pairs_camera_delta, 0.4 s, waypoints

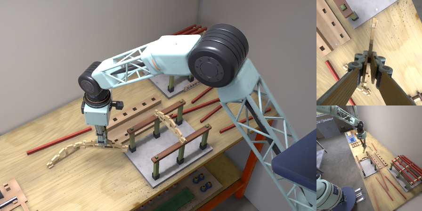R -217 134 1499, -4 66 75, -6 75 -66, 7. Base. Camera 1379, 3 -66 -75

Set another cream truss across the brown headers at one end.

position x=+85 y=-34 z=-41 rotation rx=-1.0 ry=+17.4 rz=+18.5 grip=-7
